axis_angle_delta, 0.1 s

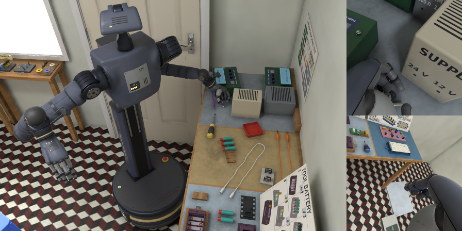R 379 -474 384, 0 0 -100, 100 0 0, 96, tips 15 -12 123, 21 106 124, 4 106 125, -13 107 122, -28 104 102. L 212 491 34, 65 -23 -73, 1 -95 31, 11, tips 18 -28 106, 18 -66 108, 6 -43 75, -10 -40 66, -21 -39 60. Base. Camera 1248 -531 1311, -62 39 -68, 59 81 -7

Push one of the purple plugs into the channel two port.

right position: 0.0 0.0 0.0
left position: 0.0 0.4 -1.2; rotation: 0.32 0.77 0.55 0.1; gripper: 1.2; thumb: 0.0 0.0 0.0; index: 0.0 0.0 0.0; middle: 0.0 0.0 0.0; little: 0.0 0.0 0.0
base: 0.0 0.0 0.0
